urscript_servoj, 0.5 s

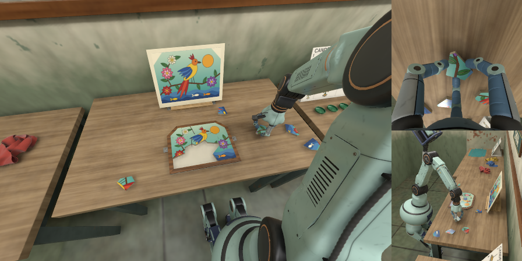R joints 27 13 113 7 45 -7, 369 -192 24, 0 0 -100, 91 -42 0, 37, tips 0 -25 145, 23 14 145, -23 12 145. Torso joints 172. Base. Head -10 55. Camera 51 197 561, 57 -10 -82, -17 -98 0
servoj([0.4691, 0.2298, 1.9685, 0.1253, 0.7771, -0.1152])
rq_move(189)
set_thumb([0.000, -0.025, 0.145])
set_index([0.023, 0.014, 0.145])
set_middle([-0.023, 0.012, 0.145])
set_torso([0.172])
set_base([0.000, 0.000, 0.0000])
set_head([-0.1758, 0.9585])

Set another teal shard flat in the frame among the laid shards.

servoj([0.3966, 0.1509, 2.0157, 0.0756, 0.7916, -0.3618])
rq_move(216)
set_thumb([0.000, -0.005, 0.136])
set_index([-0.004, -0.003, 0.129])
set_middle([0.005, -0.001, 0.130])
set_head([-0.1743, 0.9591])
